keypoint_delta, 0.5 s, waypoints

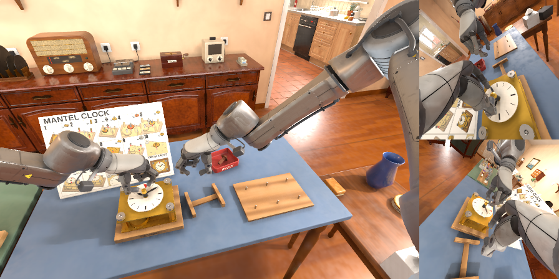R -47 479 444, -9 100 0, -100 -9 -2, 15, tips 16 29 122, 18 73 124, 7 47 80, -11 43 71. L -204 502 408, 7 100 5, -85 8 -52, 12, tips 16 -31 122, 18 -70 124, 7 -47 80, -11 -44 71. Base. Camera 637, 0 61 79, 100 0 0

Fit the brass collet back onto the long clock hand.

R500500501504501499495500499t500499500i500500500m500500500r500500500 L500500500510499506491501494t502490500i501510500m500500500r500500500 B500500500
